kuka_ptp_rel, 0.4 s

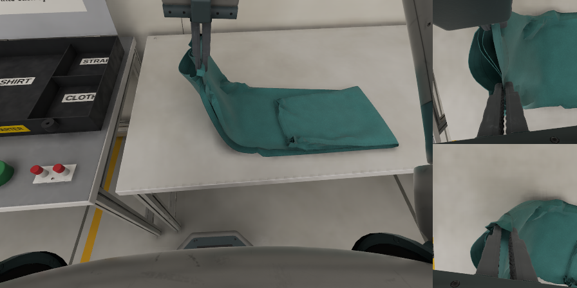R joints 114 9 -104 73 -59 88 59, 643 13 206, -8 5 -100, 1 -100 -5, 13. L joints 121 16 -103 104 113 -83 84, 534 12 206, 8 5 -100, 1 -100 -5, 4. Torso joints 581. Base. Head -3 57. Camera 126 -4 492, 54 -3 -84, -5 -100 0

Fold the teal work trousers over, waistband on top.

R: PTP_REL {A1 0.04, A2 0.12, A3 0.01, A4 0.17, A5 0.00, A6 -0.03, A7 0.05}
R: GRIP(8.9)
L: PTP_REL {A1 0.01, A2 0.03, A3 0.03, A4 0.05, A5 0.00, A6 -0.03, A7 0.02}
L: GRIP(4.1)
